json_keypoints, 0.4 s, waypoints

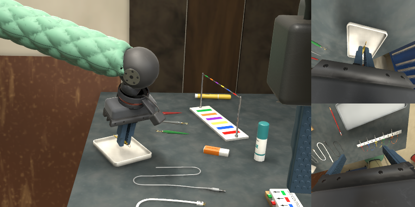R 671 116 320, 0 0 -100, 0 -100 0, 110. L 458 787 39, -19 27 -95, -82 -57 0, 7. Camera 581 -64 457, -5 93 -35, 100 7 2
{"right": {"points": [670.8, 115.9, 439.7, 670.6, 180.7, 319.5, 670.6, 50.7, 319.8]}, "left": {"points": [480.6, 754.9, 152.3, 447.0, 779.4, 39.0, 468.8, 794.5, 38.9]}}

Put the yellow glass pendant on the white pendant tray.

{"right": {"points": [670.8, 115.9, 439.6, 670.7, 180.7, 319.5, 670.7, 50.7, 319.7]}, "left": {"points": [479.6, 755.1, 134.5, 448.0, 780.0, 20.9, 467.7, 794.0, 21.0]}}
